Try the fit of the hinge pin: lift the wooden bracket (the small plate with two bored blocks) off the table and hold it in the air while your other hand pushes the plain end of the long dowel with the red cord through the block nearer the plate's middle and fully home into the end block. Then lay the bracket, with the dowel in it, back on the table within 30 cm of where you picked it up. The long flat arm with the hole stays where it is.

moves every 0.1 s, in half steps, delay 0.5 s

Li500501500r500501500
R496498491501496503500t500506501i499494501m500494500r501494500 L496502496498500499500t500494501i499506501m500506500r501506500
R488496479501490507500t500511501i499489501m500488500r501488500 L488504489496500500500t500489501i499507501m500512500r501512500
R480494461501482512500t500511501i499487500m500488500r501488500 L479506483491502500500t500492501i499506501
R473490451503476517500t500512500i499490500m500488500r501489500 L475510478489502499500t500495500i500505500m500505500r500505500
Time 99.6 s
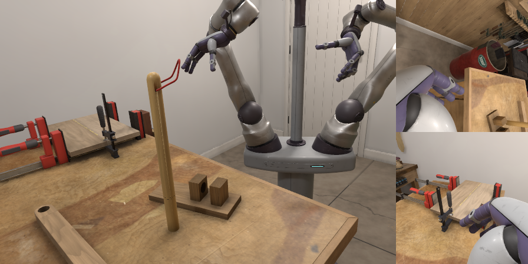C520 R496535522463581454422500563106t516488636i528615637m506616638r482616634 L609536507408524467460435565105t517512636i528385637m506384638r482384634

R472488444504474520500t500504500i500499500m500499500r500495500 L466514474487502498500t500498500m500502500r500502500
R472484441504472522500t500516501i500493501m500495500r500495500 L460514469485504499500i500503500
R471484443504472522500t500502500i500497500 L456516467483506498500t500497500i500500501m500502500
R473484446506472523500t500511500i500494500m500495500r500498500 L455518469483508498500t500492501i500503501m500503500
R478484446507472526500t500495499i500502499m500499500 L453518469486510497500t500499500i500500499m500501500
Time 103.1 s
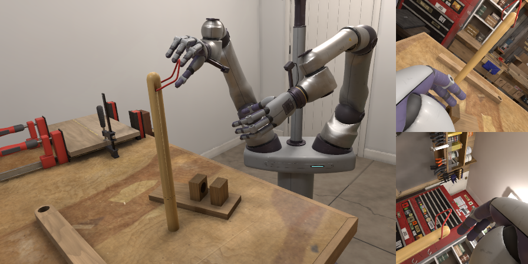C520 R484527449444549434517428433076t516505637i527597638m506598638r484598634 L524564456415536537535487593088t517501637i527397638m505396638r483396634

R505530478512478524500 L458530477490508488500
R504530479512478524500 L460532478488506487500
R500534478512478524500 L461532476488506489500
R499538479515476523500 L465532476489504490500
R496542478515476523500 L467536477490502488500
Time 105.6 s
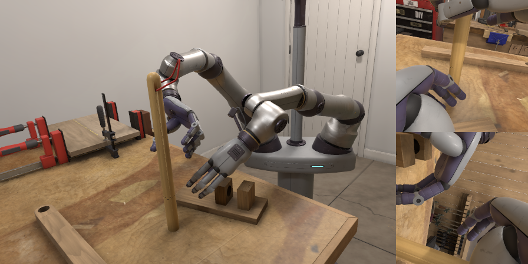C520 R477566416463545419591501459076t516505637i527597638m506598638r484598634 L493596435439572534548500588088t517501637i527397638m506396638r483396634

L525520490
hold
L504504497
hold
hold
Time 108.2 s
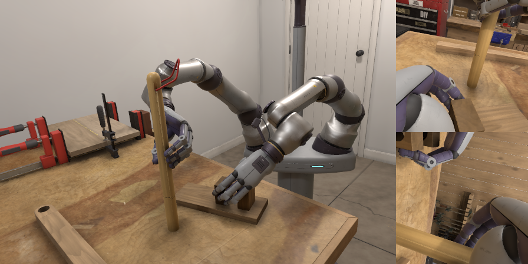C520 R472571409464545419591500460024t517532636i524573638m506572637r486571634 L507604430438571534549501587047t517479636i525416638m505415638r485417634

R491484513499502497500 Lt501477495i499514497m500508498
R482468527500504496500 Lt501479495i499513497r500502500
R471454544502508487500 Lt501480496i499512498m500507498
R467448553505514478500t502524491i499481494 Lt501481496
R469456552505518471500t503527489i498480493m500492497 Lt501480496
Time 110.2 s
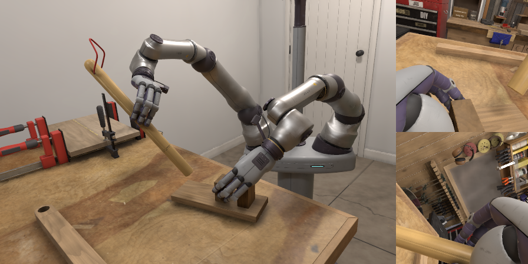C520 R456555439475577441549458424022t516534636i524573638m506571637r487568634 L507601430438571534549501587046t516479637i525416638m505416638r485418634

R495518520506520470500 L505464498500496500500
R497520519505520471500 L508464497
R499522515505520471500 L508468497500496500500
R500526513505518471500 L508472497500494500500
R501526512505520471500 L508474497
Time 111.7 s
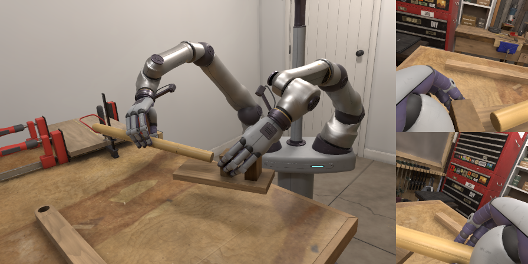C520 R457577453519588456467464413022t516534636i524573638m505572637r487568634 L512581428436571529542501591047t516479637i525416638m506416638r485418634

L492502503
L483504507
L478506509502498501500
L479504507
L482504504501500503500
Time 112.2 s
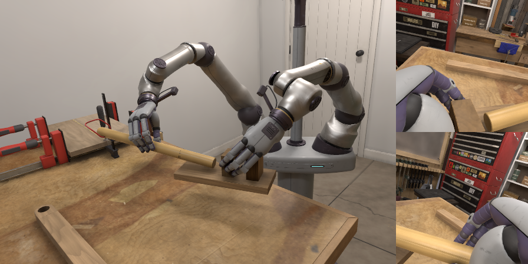C520 R459579452521588457465466413022t516533636i524573638m506571636r487567633 L512581427436571529542501591047t516479637i525416638m506416638r485418634

L487500504
L492498503t504479496
L496498504
L497500501
L499500502
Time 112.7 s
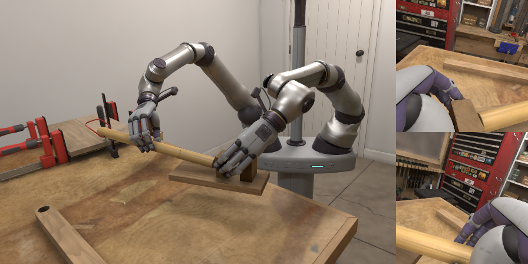C520 R459579452520588457465466413022t516533636i524573638m505571636r487567633 L508583429435571529542501591047t516479637i525416638m506416638r485418634

L500502500
L500502500
L497502501
R500502500499500497500 L496498503
R497512501496500494500 L496496503
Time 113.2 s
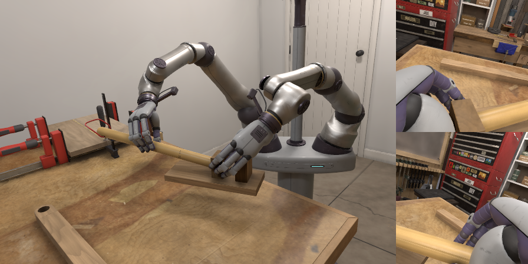C520 R459579452520588457465466413022t516533636i524573638m505571636r487567633 L505583430435570529542501591047t517479637i525416638m506416638r485419634

R497520501494500490500
R499524502493500487500
R500524500496500487500
R501522498496500489500
R503514499495500493500
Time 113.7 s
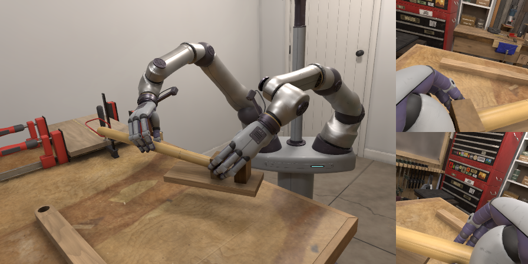C520 R459579452521588457465466413022t516533636i524573638m506571636r487567633 L505584430435570529542501591047t517479637i525416638m505416638r486419634

R502506501497500496500
Lt501479496m500507499
hold
hold
hold
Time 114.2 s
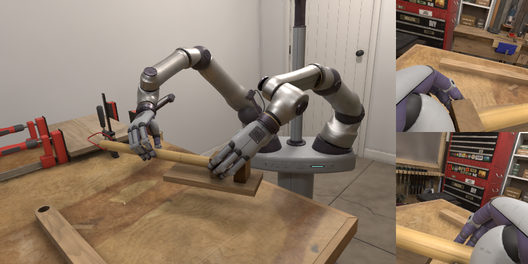C520 R459585452530583453461466415022t516533636i524573638m506571636r487567633 L505584430435570529542501591047t517479637i525416638m505416638r486419634

hold
Lt503481496i499511498m500507498
R506498496
R518498491 Lt503482496
R528500485
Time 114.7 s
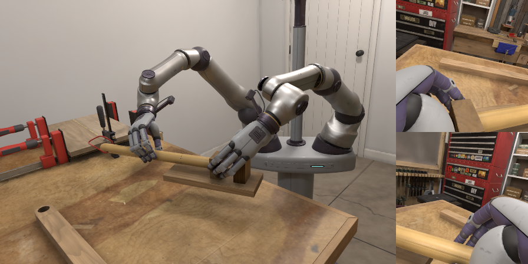C520 R459586452531582452460465415022t516533636i524573638m505571636r487567633 L505584430435570529542501591047t516479637i525416638m506416638r485419634

R537500480 Lt502481496
R540498478501502503500t505527490r500499500
R539498480 Lt502479496i499512498
R531498482500502500500
R519500489
R512500495
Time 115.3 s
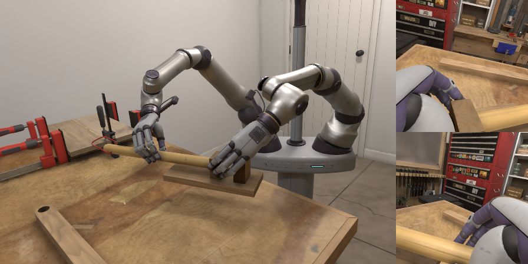C520 R464586449532582452461465415022t516533636i524573638m506571636r487567633 L505584430435570529542501591047t517479637i525416638m505416638r486419634

R506500496
R506498496
R506498496
R505498498
hold
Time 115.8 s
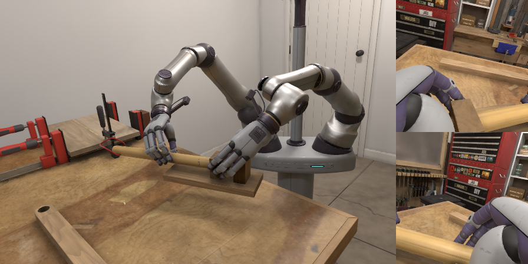C520 R472586445530582452460465415022t516533636i524572638m506571636r487567633 L505584430435570529542501591047t517479637i525416638m506416638r485419634

hold
R500500500
hold
R504500500500502500500
R513500497
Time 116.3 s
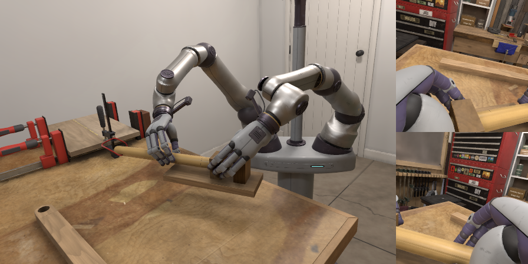C520 R473586444530582452460465415022t516533636i524572638m505571636r487567633 L505584430435570529542501591047t517479637i525416638m506416638r485419634

R519500494500502500500
R517500493
R514498494
R512498495
R508500497
hold
R501508498 L499508502t503480496r499502500
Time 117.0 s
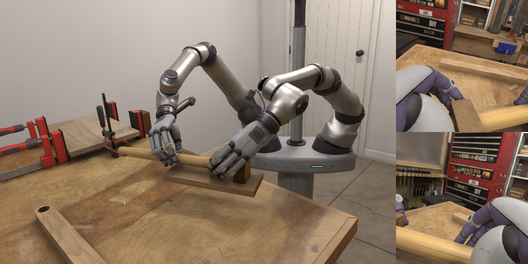C520 R476586444530582452459465416022t516533636i524572638m505571636r487567633 L505584430435570529542501591047t517479637i525416638m505416638r485419634

R498526499499500497500 L498522504499500497500
R497546501t507527491 L496542503
R496562503497500496500 L496556503499500497500
R499564502 L498560504499500497500
R499558502499502497500 L498552504
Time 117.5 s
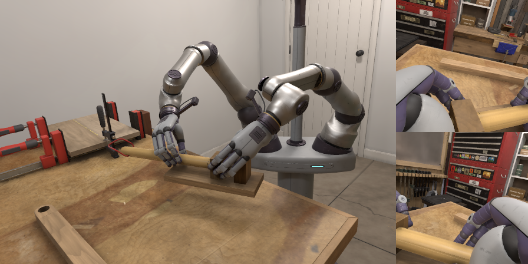C520 R478587443530582451459465416022t516533636i524572638m506571636r487567633 L505584430435570529542501591047t516479637i525416638m505416638r485419634

R500542500 L500540500
R500530500t507527490i499482493m500492497r500499500 L500528500
R500518500 L499518502
R500516500t507526491i499482494m500493497 L499514502
R501514498 L500512500
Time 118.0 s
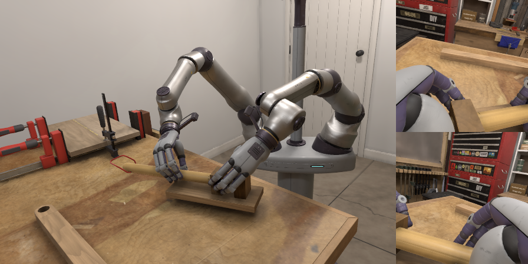C520 R478600443532581451458465416022t516532636i524572637m506571636r487567633 L504597430437572528542501591047t516479637i525416638m506416638r485418634

Rr500501500
L500504500501500498500
hold
Rr500497499
hold
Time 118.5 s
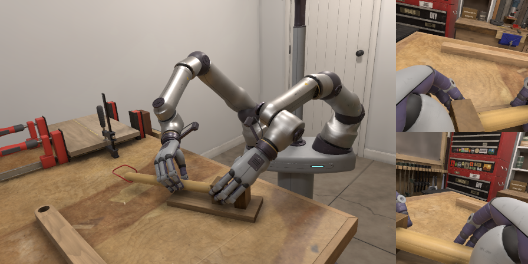C520 R477607443532581450458465416022t516532636i524571637m506570636r487567634 L504604430436572528541501591047t517479637i525416638m505416638r485419634

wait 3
R503504499500500500500t504516495i499489496m500496498r500499500 L500506500t502488498i500507499m500505499
Rt501503500i500498500m500499500r500499500 Lt500498500i500501500m500501500r500501500
Rt500499500i500501500m500501500r500501500 Lt500501500i500499500m500499500r500499500
Rt500499500i500501500m500502500r500502500 Lt500501500i500498500m500498500r500498500
Rt500498500i500502500m500503500r500503500 Lt500502500i500498500m500498500r500497500
Rt500498500i500502500m500503500r500503500 Lt500502500i500498500m500497500r500497500
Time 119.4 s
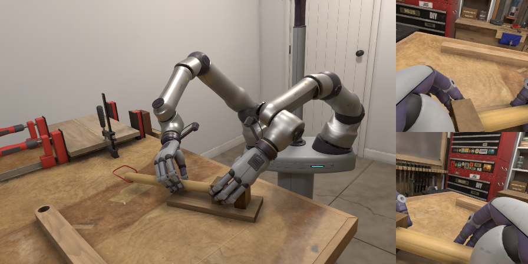C520 R477608443532581450458465416022t516532636i524572637m505570636r487567633 L504604430437572528542501591047t517479637i525416638m506416638r486419634

Rt500491500i501508500m500508501r499510500 Lt500508500i501494500m500493500r499491500
Rt501492500r499511500 Lm500495500
Ri500505500m500506501r499510500 Lt500505500i500496500
hold
R498496504t500496500i500503500m500504500r500505500 L503496499t500503500i500497500m500497500r500496500
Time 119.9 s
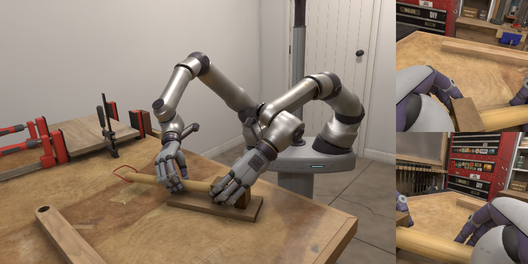C520 R478608443532581450458465416027t516530636i525574638m505573636r487569634 L504605430437572528542501591051t517482637i526414638m506414638r485417634

R494488508t500491500i501508500m500509500r499509500 L511488496t500509500i501492500m500491500r499491500
R490476515t500487500i501513500m500513500r499513500 L520478492t500510500i501491500m500490500r499490500
R487462521 L526466488
R485450526 L530454486
R483436525 L533440483t500501500
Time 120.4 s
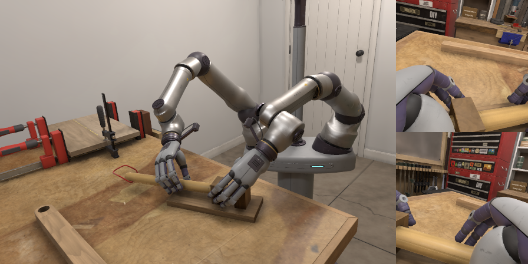C520 R478608443532581450458465416043t517522636i525581638m505581638r486581634 L504605430437572528542501591064t517489637i526408638m505408638r485408634

R484426523 L533428483
R487426521 L527430487
R489438517 L518442491
R492452512 L513454493
R495470506 L509470496
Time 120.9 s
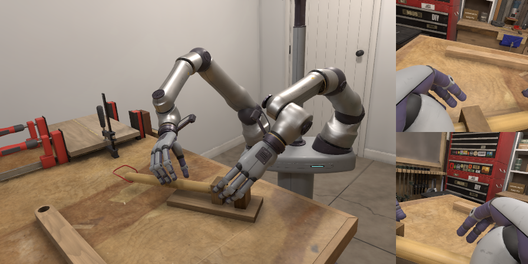C520 R475600447532580450458465417069t516509636i526594638m505594638r484595634 L509598428437572528541501591084t517499637i527399638m506398638r484398634

R499484502 L504486497
L501496498
hold
hold
L500500500
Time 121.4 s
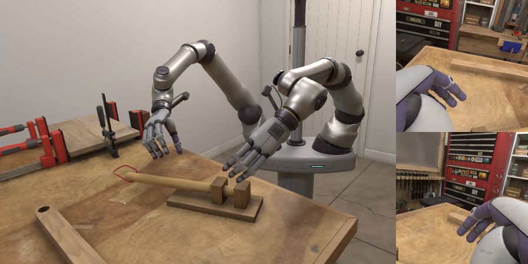C520 R471583453532581450458465416070t517508636i526595638m505595638r484595634 L516581425437572528542501591084t517499637i527399638m505398638r484398634

hold
hold
hold
hold
hold
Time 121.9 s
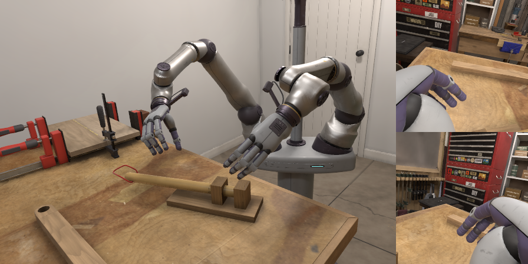C520 R471581453532581450458465416070t517508636i526595638m506595638r484595634 L517579425437572528542501591084t517499637i527399638m505398638r484398634

hold
hold
hold
hold
hold
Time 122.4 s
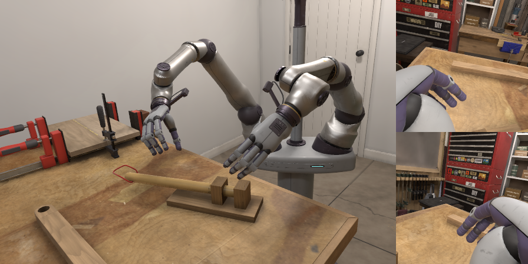C520 R471581453532581450458465416070t517508636i526595638m506595638r484595634 L517579425437572528542501591084t517499637i527399638m505398638r484398634

done
